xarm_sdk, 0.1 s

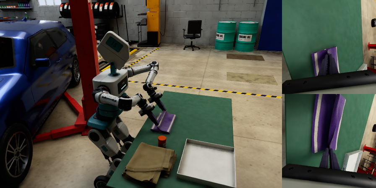R 465 -102 70, 61 -2 -79, 79 -2 61, 6. L 471 131 70, 61 -1 -80, 80 -3 61, 6. Base. Camera 836 -1529 1022, -30 86 -42, 95 32 -3
right.set_servo_cartesian([465.2, -101.6, 70.3, 142.5, 0.3, 88.6])
right.set_gripper_position(42)
left.set_servo_cartesian([471.2, 131.2, 70.0, 142.7, -0.4, 88.4])
left.set_gripper_position(41)
base.move(0.0, 0.0, 0.0)

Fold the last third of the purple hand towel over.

right.set_servo_cartesian([455.0, -100.6, 54.2, 134.9, 0.3, 88.5])
right.set_gripper_position(48)
left.set_servo_cartesian([460.9, 132.2, 53.8, 134.7, 0.1, 88.4])
left.set_gripper_position(27)
base.move(0.2, 0.0, 0.0)
